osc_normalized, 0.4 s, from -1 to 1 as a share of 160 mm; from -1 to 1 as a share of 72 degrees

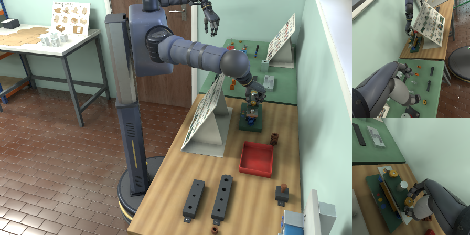R 500 -190 932, 0 -1 -100, 99 15 0, 27, tips 15 26 124, 23 68 125, 6 67 125, -9 40 66, -21 39 59. L 416 398 1093, 0 0 -100, -33 94 0, 57, tips 15 -11 124, 24 -82 125, 6 -83 126, -10 -40 66, -21 -40 59. Base. Camera -6 -1329 1672, 9 82 -56, 99 -13 -4

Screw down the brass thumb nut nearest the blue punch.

[0.000, 0.004, 0.004, 0.000, 0.000, 0.000, 0.53, 0.000, 0.000, 0.000, 0.000, -0.025, 0.000, 0.000, -0.020, 0.000, 0.000, 0.000, 0.000, 0.000, 0.000, 0.000, 0.000, 0.000, 0.000, 0.000, 0.000, 0.000, -0.18, 0.000, 0.000, 0.000, 0.000, 0.000, 0.000, 0.000, 0.000, 0.000, 0.000, 0.000, 0.000, 0.000, 0.000, 0.000, 0.000, 0.000, 0.000]
